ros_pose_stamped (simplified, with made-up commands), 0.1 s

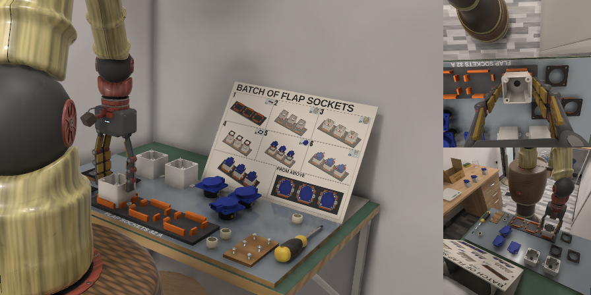R 529 356 75, -1 0 -100, -1 100 0, 74. Camera -309 -507 559, 79 53 -31, 57 -82 5
pose: {position: {x: 0.5289, y: 0.3556, z: 0.0752}, orientation: {x: 0.006, y: -1.000, z: 0.002, w: 0.005}}
gripper: {position: 0.0737}

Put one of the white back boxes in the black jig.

pose: {position: {x: 0.5294, y: 0.3552, z: 0.0753}, orientation: {x: 0.007, y: -1.000, z: 0.002, w: 0.005}}
gripper: {position: 0.0801}
